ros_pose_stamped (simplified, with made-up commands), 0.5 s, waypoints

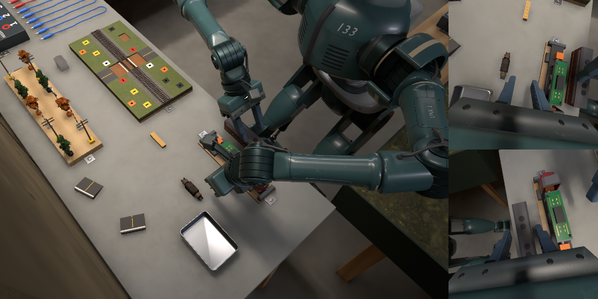R 388 83 63, -9 48 -87, 98 18 -1, 50. L 533 155 69, 8 -47 -88, -98 -18 0, 32. Camera 745 473 789, -31 -44 -84, -85 53 4
right_pose: {position: {x: 0.3875, y: 0.0834, z: 0.0627}, orientation: {x: -0.620, y: -0.742, z: -0.161, w: 0.197}}
right_gripper: {position: 0.0498}
left_pose: {position: {x: 0.5331, y: 0.1553, z: 0.0694}, orientation: {x: 0.743, y: -0.622, z: 0.188, w: 0.160}}
left_gripper: {position: 0.0324}

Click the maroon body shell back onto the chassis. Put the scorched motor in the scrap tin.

right_pose: {position: {x: 0.3875, y: 0.0833, z: 0.0626}, orientation: {x: -0.620, y: -0.742, z: -0.161, w: 0.197}}
left_pose: {position: {x: 0.5886, y: 0.1288, z: 0.0410}, orientation: {x: 0.747, y: -0.629, z: 0.168, w: 0.137}}
